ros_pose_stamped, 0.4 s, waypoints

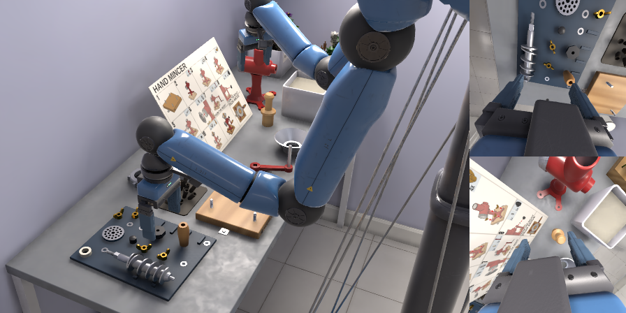R 563 -432 219, 11 -21 -97, -67 -74 9, 78. L 472 272 131, 0 0 -100, 0 -100 0, 94. Base. Camera -54 1014 901, 35 -75 -55, -90 -43 1
right_pose: {position: {x: 0.5629, y: -0.4322, z: 0.2193}, orientation: {x: 0.928, y: -0.353, z: 0.089, w: 0.081}}
right_gripper: {position: 0.0780}
left_pose: {position: {x: 0.4723, y: 0.2723, z: 0.1306}, orientation: {x: 1.000, y: 0.000, z: -0.001, w: 0.000}}
left_gripper: {position: 0.0940}
base: {forward: 0.0000, left: 0.0000, turn_left: 0.000}

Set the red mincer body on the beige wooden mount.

right_pose: {position: {x: 0.5915, y: -0.5387, z: 0.2364}, orientation: {x: 0.825, y: -0.534, z: 0.138, w: 0.125}}
left_pose: {position: {x: 0.4713, y: 0.2720, z: 0.1312}, orientation: {x: 1.000, y: 0.000, z: 0.000, w: 0.000}}
base: {forward: 0.0003, left: -0.0004, turn_left: 0.000}
